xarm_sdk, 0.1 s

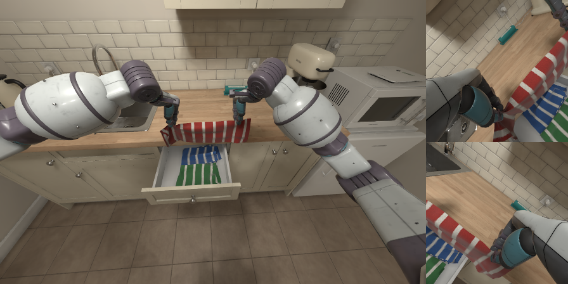R 711 -166 1065, -1 0 -100, 100 8 -1, 0, tips 21 47 154, 30 64 155, 6 60 154. L 717 131 1067, 5 13 -99, -96 28 -1, 0, tips 21 -46 154, 29 -63 155, 6 -59 154. Base. Head -5 45. Camera 195 -7 1448, 70 -6 -71, -9 -100 0
right.set_servo_cartesian([711.4, -166.3, 1064.9, -179.5, 0.0, 94.4])
right.set_gripper_position(0)
right.move_thumb(21.4, 46.8, 154.1)
right.move_index(30.1, 64.1, 155.4)
right.move_middle(5.8, 60.3, 154.4)
left.set_servo_cartesian([717.5, 130.9, 1066.6, -179.4, 7.7, -106.1])
left.set_gripper_position(0)
left.move_thumb(20.6, -46.1, 154.0)
left.move_index(29.2, -63.5, 155.1)
left.move_middle(5.6, -59.3, 154.1)
base.move(0.0, 0.0, 0.0)
head.move(-4.9, 45.0)

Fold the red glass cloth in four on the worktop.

right.set_servo_cartesian([699.2, -167.3, 1052.9, -179.2, 0.0, 94.4])
right.move_thumb(23.2, 64.5, 148.3)
right.move_index(29.1, 51.0, 150.3)
right.move_middle(6.4, 55.6, 151.7)
left.set_servo_cartesian([705.6, 131.3, 1054.7, -179.7, 9.2, -108.6])
left.set_gripper_position(4)
left.move_thumb(23.0, -64.5, 148.0)
left.move_index(28.8, -50.8, 150.1)
left.move_middle(6.7, -56.0, 151.5)
base.move(0.1, 0.0, 0.0)
